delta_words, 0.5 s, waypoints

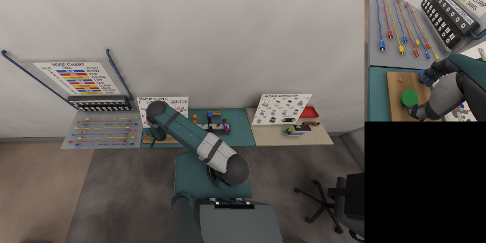R -259 966 367, -11 99 1, -74 -9 67, 51, tips 15 14 125, 24 79 125, 6 79 126. Head 0 62. Camera 1037, 0 88 47, 100 0 0

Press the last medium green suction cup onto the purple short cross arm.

R left 2 down 20 tipaway 0 close 1t500500500i500500500m500500500
